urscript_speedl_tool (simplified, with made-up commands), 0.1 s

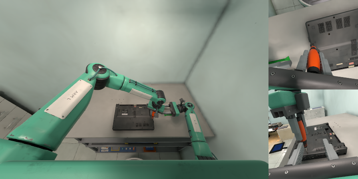R 226 645 391, -99 12 -1, -1 0 100, 50. L 153 642 352, 0 100 0, -92 0 40, 26. Base. Head 0 46. Camera 764, 0 72 69, 100 0 0

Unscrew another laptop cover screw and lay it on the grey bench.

right: speedl(in_tool([0.000, 0.000, 0.000, 0.00, 0.00, 0.00]), a=5)
right: rq_move(139)
left: speedl(in_tool([0.003, -0.004, 0.000, -0.02, 0.00, -2.28]), a=5)
left: rq_move(255)
set_base([0.000, 0.000, 0.00])
set_head([0.00, 0.00])
